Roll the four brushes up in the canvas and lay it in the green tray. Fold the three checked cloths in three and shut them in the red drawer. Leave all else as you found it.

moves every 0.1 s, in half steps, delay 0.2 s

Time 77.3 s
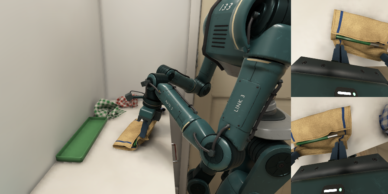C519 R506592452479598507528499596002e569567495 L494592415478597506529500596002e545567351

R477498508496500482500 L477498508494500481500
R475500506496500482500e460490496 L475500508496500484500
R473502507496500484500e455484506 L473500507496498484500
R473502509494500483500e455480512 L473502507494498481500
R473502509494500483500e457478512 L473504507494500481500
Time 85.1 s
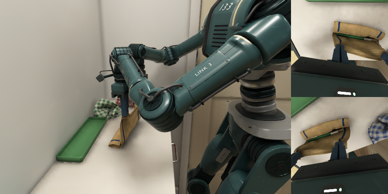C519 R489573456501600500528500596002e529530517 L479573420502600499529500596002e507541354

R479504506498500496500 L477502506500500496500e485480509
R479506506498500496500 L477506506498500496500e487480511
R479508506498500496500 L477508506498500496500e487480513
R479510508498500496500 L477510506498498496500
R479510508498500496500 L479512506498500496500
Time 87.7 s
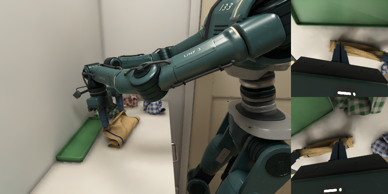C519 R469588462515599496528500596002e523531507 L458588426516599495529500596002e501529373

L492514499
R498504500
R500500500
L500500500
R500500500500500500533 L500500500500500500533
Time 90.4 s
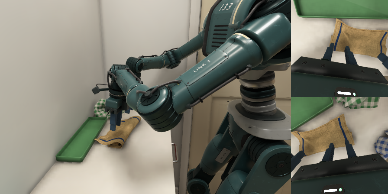C519 R479586460487599504528500596035e532535516 L468587422487599503528501596035e506539352

R502500504500488498540e497490508 L500500498500512500540
R501500506502482496540 L500500498498520500540
R501500506502474496538 L500500496496526498539
R503502506500470496500 L502500496496530498500
R501500508500470496500 L504500496496532498500
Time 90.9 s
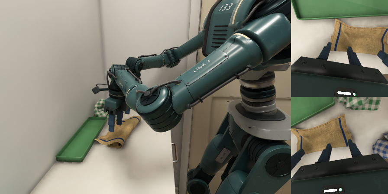C519 R479586460488599504520499598057e531533518 L468587422488599504537501593055e506539351

R501500508502468496500 L502500496496532498500
R501500508502468496500 L500500496496530498500
R503500508502468496500 L500500496496532498500
R503502508502468496500 L502500496496532496500
R501502506500468496500 L502500496496532498500
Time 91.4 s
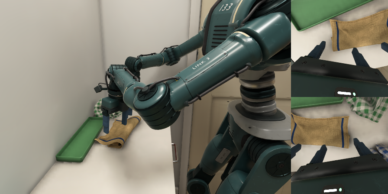C519 R480587462490600502490497599086e532531520 L469587421491600503562503578085e505537350

R501500506500468496500 L502500496496530498500
R503500508502468496500 L502500496496530498500
R501502506502470496500 L502500498496532498500
R500504502500468498500 L502502500498532498500
R500504498498468500500 L502504504502530498500
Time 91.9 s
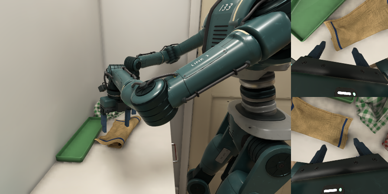C519 R481587464494600500460497592086e532529521 L469587420494600502583504555085e503534350

R501504494496468502500 L501504506504528498500
R499504492496468502500 L501504506504528498500
R499504492496468502500 L501504506504530498500
R497504492496468502500e496490502 L501506506506530499500
R499506492496468502500 L501506506506530499500
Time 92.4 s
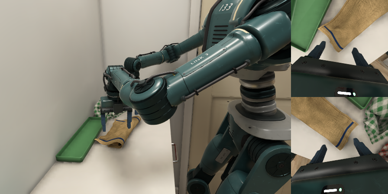C519 R481588464494600497434499575086e532528522 L470588421496600505596502529085e503533349

R499506494498468502500 L503506506504530500500
R501506494498468502500 L503504508504530500500
R499504492496468502500 L501504506504530498500
R499506492496470500500 L501506506504528498500e496492500
R499510494496470500500 L503510506504528498500
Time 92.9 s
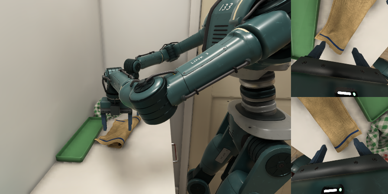C519 R480589461494599491414499551086e532527523 L470589423499599510600501500085e503533348

R499518494496474502500 L502518504504524498500
R501528494498480502500 L502528504504518498500
R502540498500488500500 L502540502502510500500
R500546500 L502546500
R500538500 L500538500
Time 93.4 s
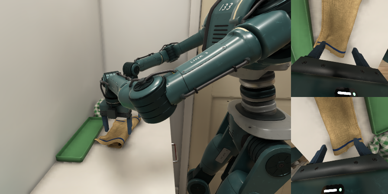C519 R480594460496599487404500527086e531528522 L471594424503599514597500476085e503533349

R500526500 L500528500500500500500
R500514500 L500514500
hold
hold
hold
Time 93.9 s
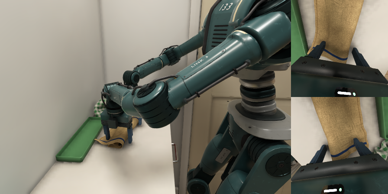C519 R480602460497599487403500525086e532531520 L471603424503599514597500475085e505536351

R500500500500500500497 L500500500500500500497
R500500500500500500496
R500500500500500500497 L500500500500500500497
hold
R500500500500500500497 L500500500500500500497
hold
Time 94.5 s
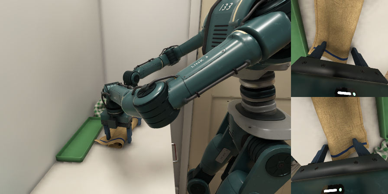C519 R480603460497599487403500525080e532531520 L471603424503599514597500475080e505536351

R500500500500500500497 L500500500500500500497
hold
R500500500500500500497 L500500500500500500497
hold
R500500500500500500497 L500500500500500500497
